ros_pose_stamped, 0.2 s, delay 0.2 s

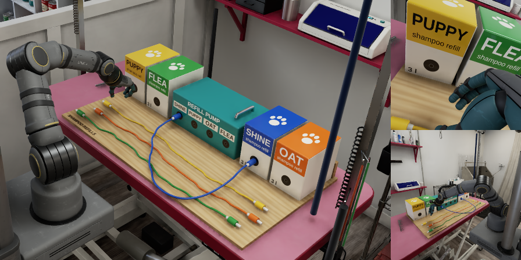R 511 294 930, 6 41 -91, 95 -30 -8, 35, tips 13 16 104, 18 63 105, 3 63 105. Base. Camera -536 -992 1889, 63 55 -55, 69 -72 7
pose: {position: {x: 0.5110, y: 0.2939, z: 0.9298}, orientation: {x: -0.794, y: -0.571, z: -0.145, w: 0.152}}
gripper: {position: 0.0345}
thumb: {thumb_x: 0.0128, thumb_y: 0.0156, thumb_z: 0.1044}
index: {index_x: 0.0176, index_y: 0.0629, index_z: 0.1055}
middle: {middle_x: 0.0030, middle_y: 0.0626, middle_z: 0.1048}
base: {forward: 0.0000, left: 0.0000, turn_left: 0.000}

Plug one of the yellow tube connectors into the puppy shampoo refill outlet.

pose: {position: {x: 0.5108, y: 0.3241, z: 0.9042}, orientation: {x: -0.707, y: -0.678, z: -0.158, w: 0.122}}
thumb: {thumb_x: 0.0129, thumb_y: 0.0157, thumb_z: 0.1044}
index: {index_x: 0.0181, index_y: 0.0635, index_z: 0.1051}
middle: {middle_x: 0.0030, middle_y: 0.0626, middle_z: 0.1047}
